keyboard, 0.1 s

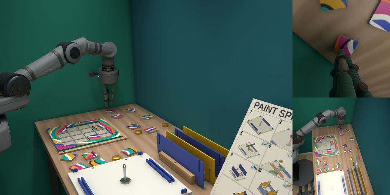R -225 478 1612, -10 98 19, 44 21 -87, 9. Base. Camera 522, -1 27 96, 100 5 0

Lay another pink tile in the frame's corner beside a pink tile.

> a1
